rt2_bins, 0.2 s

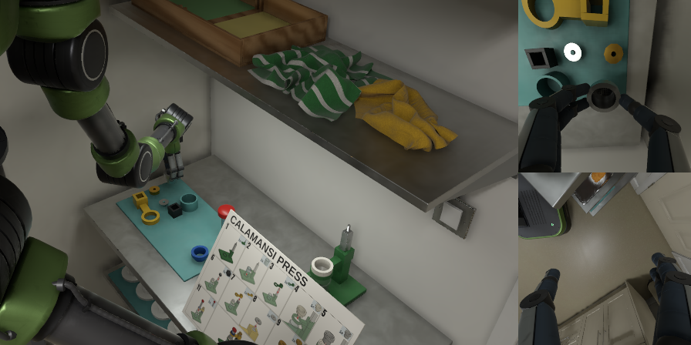R 600 -220 114, 0 0 -100, 100 0 0, 126, tips 0 -75 146, 12 74 147, -12 74 147. L 189 771 84, 0 0 -100, -43 90 0, 39, tips 0 28 144, 12 -28 147, -12 -27 146. Base. Camera 330 -596 1088, 8 80 -59, 100 -7 4

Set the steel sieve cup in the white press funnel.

0 128 128 128 128 128 128 0 128 128 128 128 128 128 128 128 128 128 128 129 128 128 128 206 128 128 128 128 128 128 128 128 128 128 128 128
